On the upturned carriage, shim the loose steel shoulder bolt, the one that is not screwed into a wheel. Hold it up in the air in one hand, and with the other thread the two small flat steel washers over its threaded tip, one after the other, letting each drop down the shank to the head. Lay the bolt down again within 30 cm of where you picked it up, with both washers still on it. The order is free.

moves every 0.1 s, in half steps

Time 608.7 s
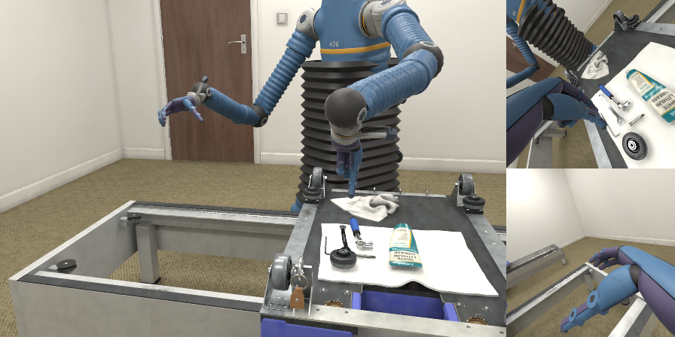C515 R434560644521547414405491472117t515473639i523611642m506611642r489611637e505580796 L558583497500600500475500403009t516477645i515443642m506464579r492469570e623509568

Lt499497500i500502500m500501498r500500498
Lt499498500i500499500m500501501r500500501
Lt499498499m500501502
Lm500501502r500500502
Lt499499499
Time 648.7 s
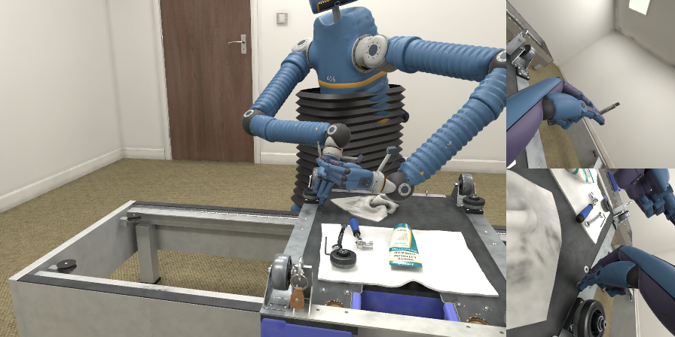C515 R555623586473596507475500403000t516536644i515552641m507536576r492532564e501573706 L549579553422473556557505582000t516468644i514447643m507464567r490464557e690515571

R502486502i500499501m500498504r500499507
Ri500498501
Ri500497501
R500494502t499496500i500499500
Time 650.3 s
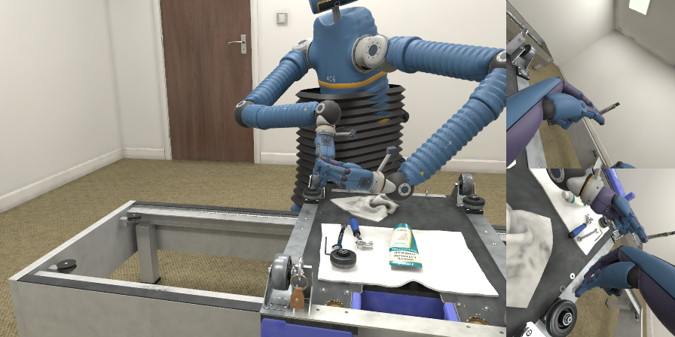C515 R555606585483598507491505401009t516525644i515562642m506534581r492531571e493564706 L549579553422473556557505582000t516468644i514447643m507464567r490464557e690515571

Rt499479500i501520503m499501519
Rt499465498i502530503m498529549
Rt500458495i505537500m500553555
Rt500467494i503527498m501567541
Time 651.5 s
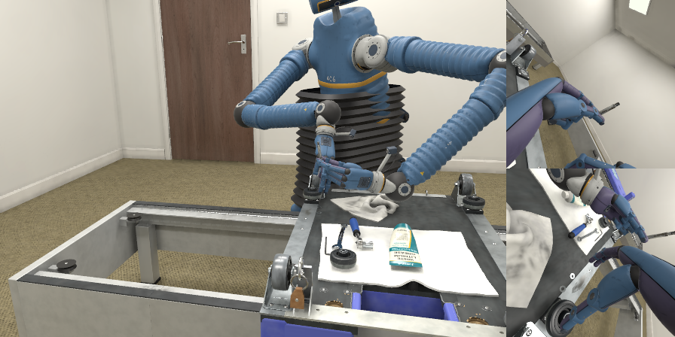C515 R555606585483598507491505401117t515473638i523611642m506611642r492531571e493564706 L549579553422473556557505582000t516468644i514447643m507464567r490464557e690515571

hold
hold
hold
hold
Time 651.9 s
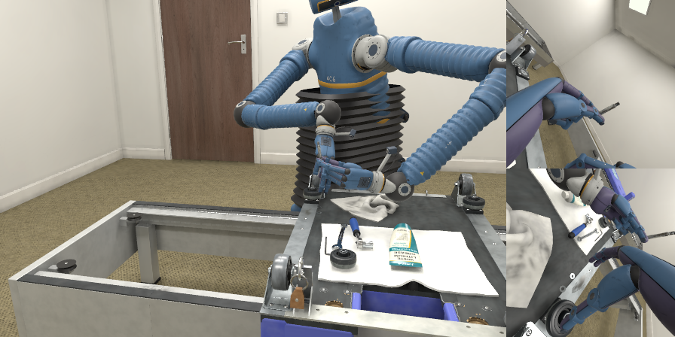C515 R555606585483598507491505401117t515473638i523611642m506611642r492531571e493564706 L549579553422473556557505582000t516468644i514447643m507464567r490464557e690515571

hold
hold
R500496502500496500500t500508503i500497500m500497500
R500496502502490498500t500512503i500494500m500493500
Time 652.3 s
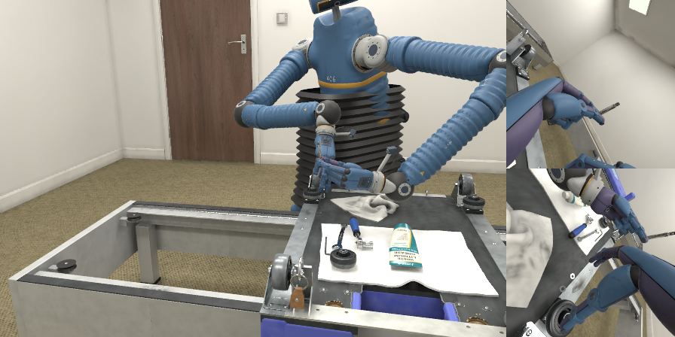C515 R555606585483598507492505400117t515474639i523610642m506611642r492531571e493564706 L549579553422473556557505582000t516468644i514447643m507463567r490464557e690515571

R500498500504484498500t500514502i500491500m500490500
R498498500506480500500t499510503i500490500m500489500
R498498500506478498500t500512501i500489500m500489500
R498498502506476498500t500512501i500489500m500490500
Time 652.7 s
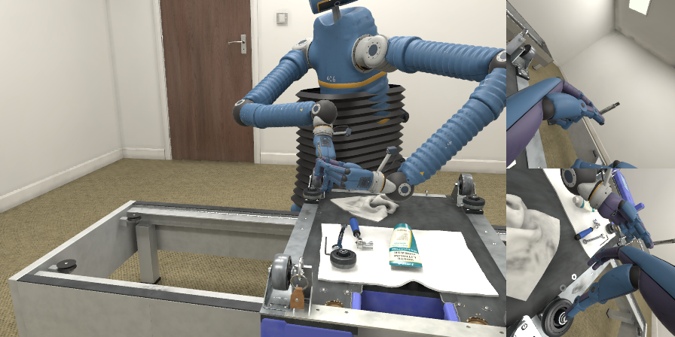C515 R554606585483598508507509401093t515490644i523598642m506598642r492531571e492562706 L549579553422473556557505582000t516468644i514447643m507463567r490464557e690515571

R498500502506474498500t500511499i500489500m500490500
R498498500506474498500t500499498i500490500m500489500
R500498500506474498500t500500499i500490500m500489500
R500498502506474498500t500499497i500489500m500489500e500486492
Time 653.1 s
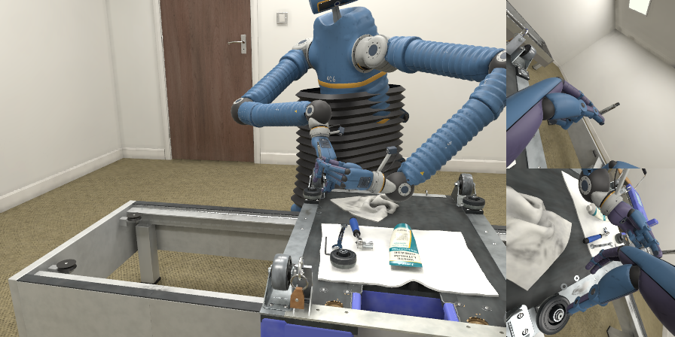C515 R554607585482598509526514404076t515493644i523584642m506584642r492531571e490561706 L549579553422473556557505582000t516468644i514447643m507463567r490464557e690515571

R498500500506474498500t500507499i500489500m500489500
R496498500506474498500t500507501i500489500m500489500 Lt501479498
R500500502508474496500t500510502i500489500m500489500
R500498500508474498500t500511501i500489500m500489500
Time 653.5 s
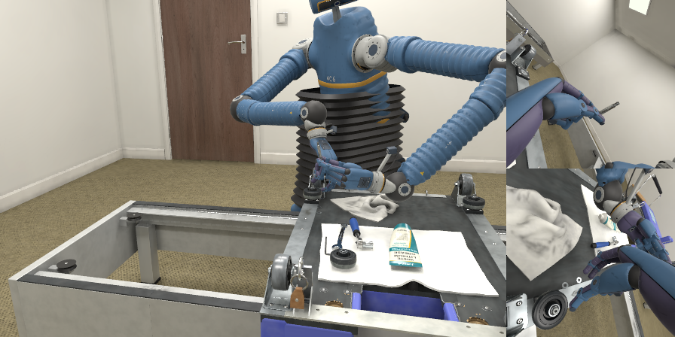C515 R554607585482598511545518412053t515502643i523570642m506570642r492531571e490558705 L549579553422473556557505582000t517468644i514447643m507464567r490464557e690515571

R500498500506474498500t500511501i500489500m500489500
R498498502506474498500t500511501i500494500m500495500
R498500502506474498500t500511501i500494500m500495500
R498500500506474498500t500512500
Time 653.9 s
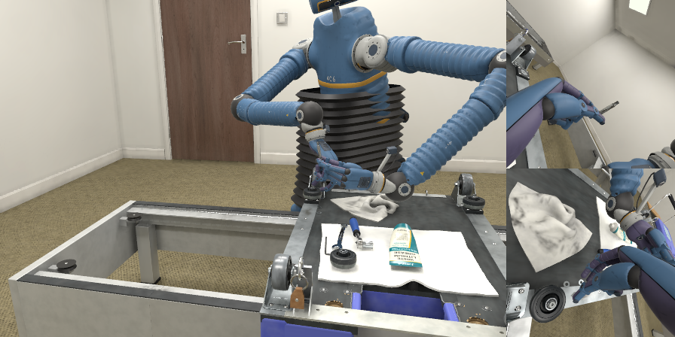C515 R553608585482598512561521424030t515516645i523560643m506561642r492531571e491557703 L549579553422473556557505582000t518468644i514447643m507464567r490464557e690515571

R498500500506474498500t500502500i500497499m500498499r500500499e513490483
R498500502506474500500t500513500i499492497m500492497r500500497e509474479
R500500502506472500500t500501500i501500500m500499500r499500500e507464476
R500502500506472500500i500501501m500501501r500500501
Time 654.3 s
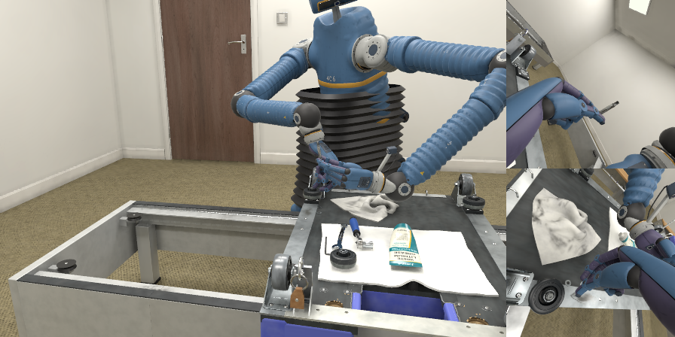C515 R553609585480597513576524439012t515527645i523553641m506554640r491531569e491551700 L549578553422473556557505582000t518468644i514447643m507464567r490464557e690515571

R500506502506474502500t500498500i501504502
R500508502504474502500
R502508502502474502500t500501500i500501500 Lt499479497i505525487
R502510502502474504500e523496483
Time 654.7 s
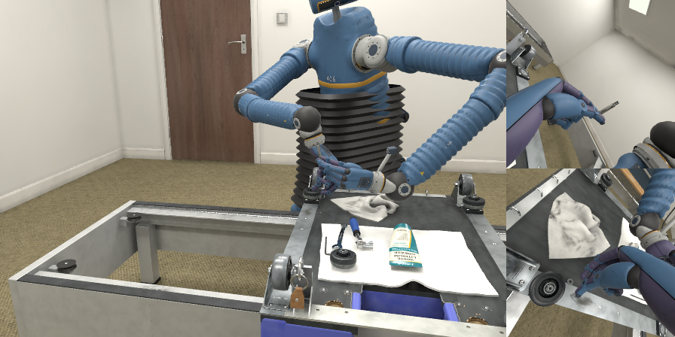C515 R553611585476596511586526456018t515525645i524557643m506558642r492532571e494551698 L549579553422473556557505582000t518468644i514447643m507464567r490464557e690515571

R502510504502476506500e521494481
R500510504502480504500e521498485
R502510504502484502500e519504487
R502502502500486502500
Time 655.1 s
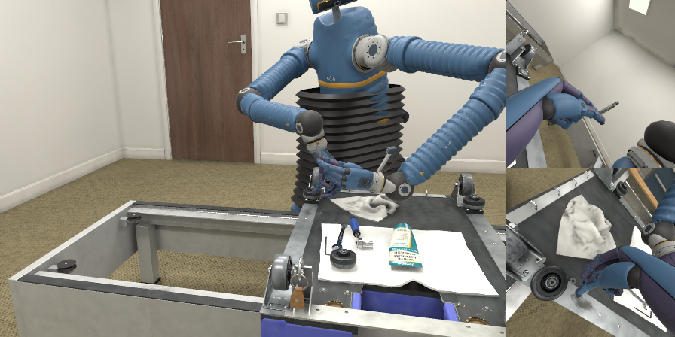C515 R553614585472596509591530471018t515525645i524558642m506558642r492532571e496549695 L549579553422473556557505582000t517468644i514447643m507463567r490464557e690515571

R502502502500490502500
R500500502500494502500 Lt498479498
hold
hold
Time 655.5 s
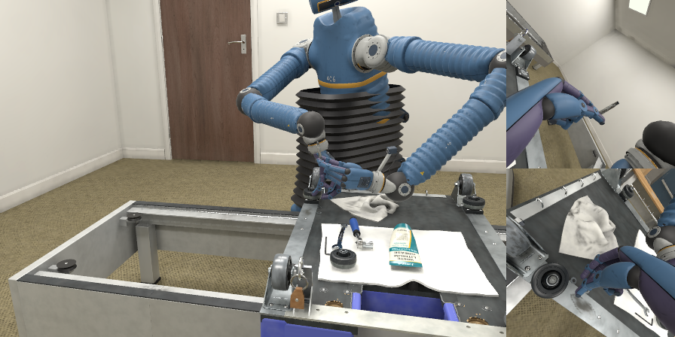C515 R553615585470595508592531476018t515525645i524558642m506558642r492532571e497549695 L549579553422473556557505582000t517468644i514448643m507464567r490464557e690515571

hold
R502502504
R502510508
R503518512
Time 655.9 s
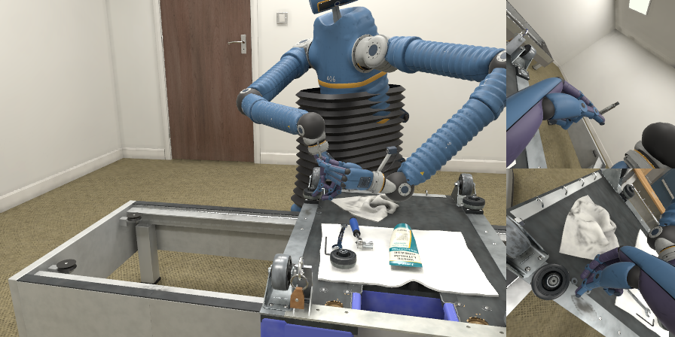C515 R553617585470595508592531476018t515525645i524558642m506558642r492532571e497550695 L549579553422473556557505582000t517468644i514448643m507464567r490464557e690515571

R501522512
R501520510
R500516506
R500512502
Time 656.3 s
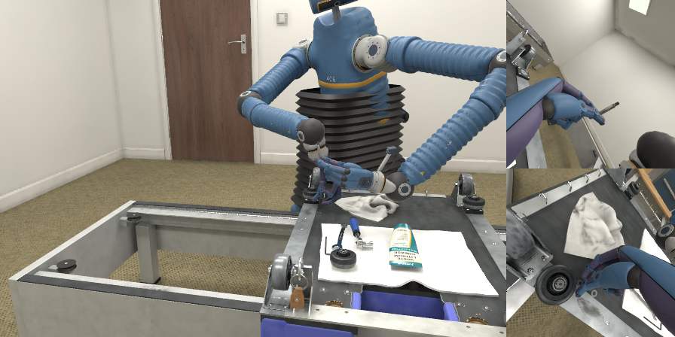C515 R553622587470595508592531476018t515525645i524558642m506558642r492532571e497553697 L549579553422473556557505582000t517468644i514448643m507464567r490464557e690515571

R500508502
R502504502
R502504502
R500502502
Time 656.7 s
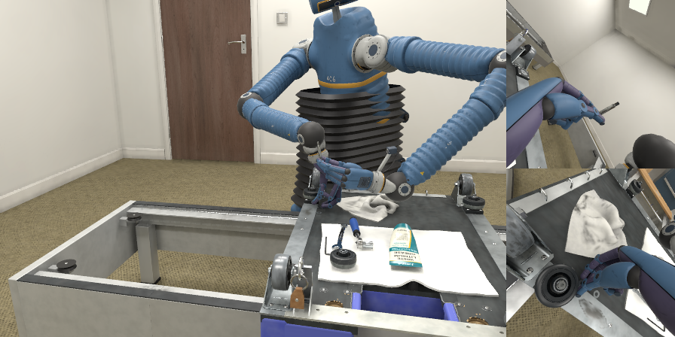C515 R553624587470595508592531476018t515525645i524558642m506558642r492532571e497554697 L549579553422473556557505582000t517468644i514448643m507464567r490464557e690515571

R500502502
hold
hold
hold
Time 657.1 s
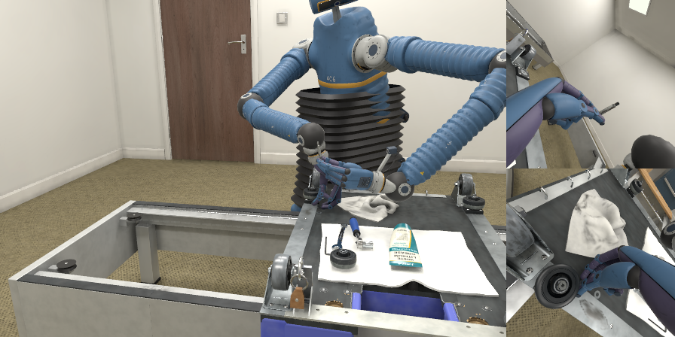C515 R553625587470595508592531476018t515525645i523557642m506558642r492532571e498555697 L549579553422473556557505582000t517468644i514448643m507464567r490464557e690515571

R500498502
R500500502
R500502502
R498502502i501502501
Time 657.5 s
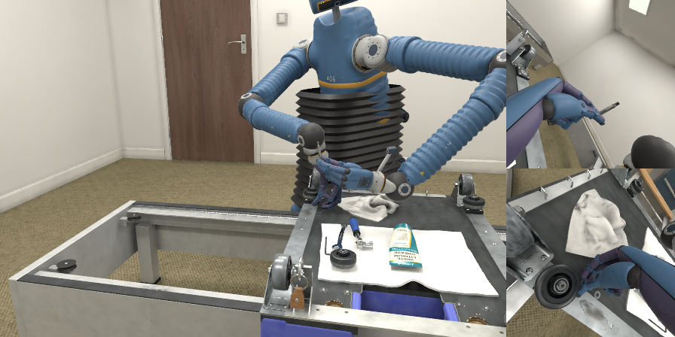C515 R554625587470595508592531476017t515525645i523556642m506557642r492532571e498555697 L549579553422473556557505582000t517468644i514448643m507464567r490464557e690515571

Rm501500501
R494502502i501503501
hold
R494502502i500504502m500501501
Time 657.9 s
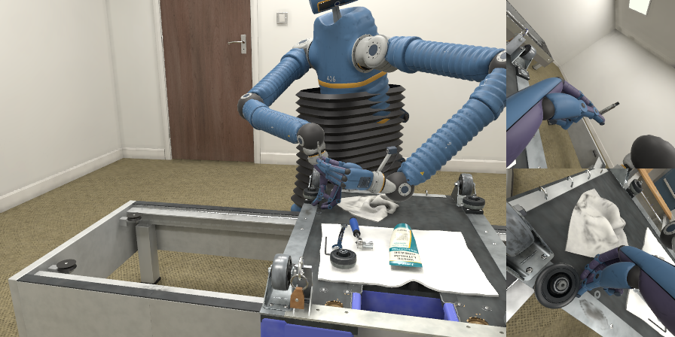C515 R553625587471595508592530476017t515525645i524557641m507557642r492532571e498555697 L549579553422473556557505582000t517468644i514448643m507464567r490464557e690515571

R494502502
Rm500502501
hold
hold
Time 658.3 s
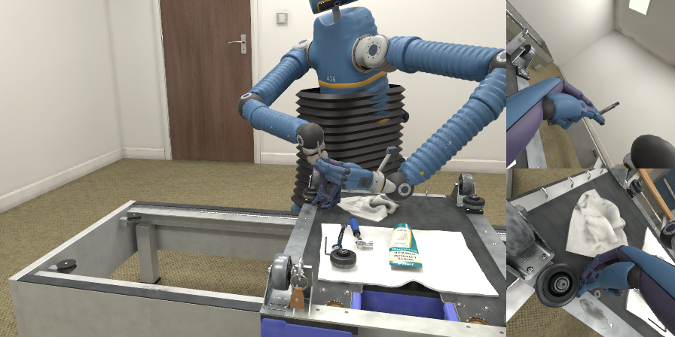C515 R553625587471595508592530476018t515525645i523557642m507557642r492532571e498555697 L549579553422473556557505582000t517468644i514448643m507464567r490464557e690515571

Rt500502500i500498501m500496500
R496504502t500504500i500496501m500495500
Rt500504499i500496500m500495499
Rt500503499i501496500m500495500
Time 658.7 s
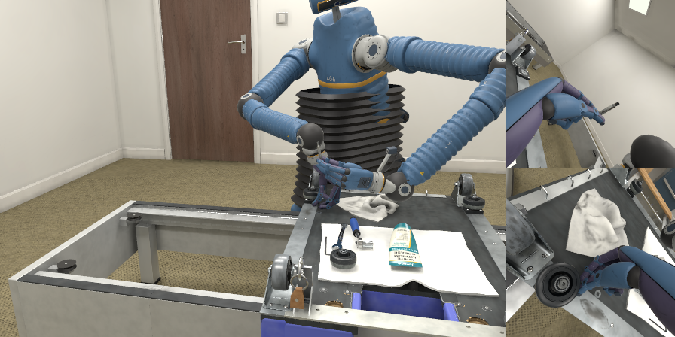C515 R553625587471595508592530476010t515527645i523552642m507553642r492532571e498555697 L549579553422473556557505582000t517468644i514448643m507464567r490464557e690515571

Rt500499499i501496500m500495500
Rt500501500i500501500m500501500
Rt500503500i499501500m500501499r500500498
Rr500500497
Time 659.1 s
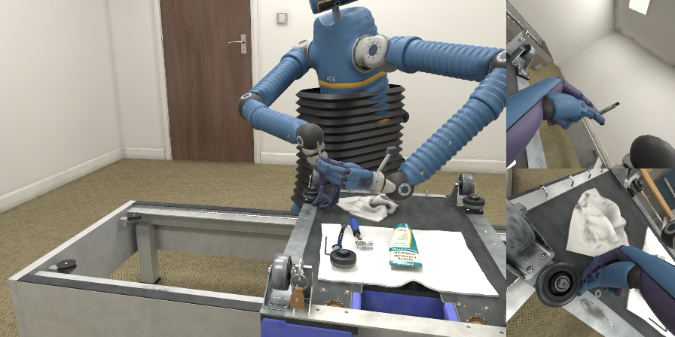C515 R553625587470595508592531476009t515528644i524551641m507551642r492532570e498555697 L549579553422473556557505582000t517468644i514448643m507464567r490464557e690515571

Rr500500497
Rr500501497
hold
hold
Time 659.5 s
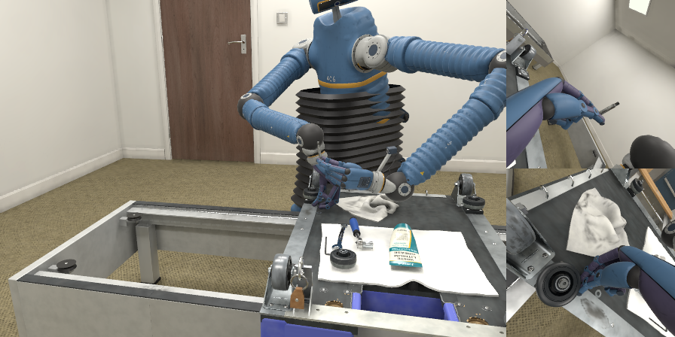C515 R553625587470595508592531476009t515528644i523551641m507552642r492532566e498555697 L549579553422473556557505582000t517468644i514448643m507464567r490464557e690515571

R498498502
R498496502
R500494502
R500490502
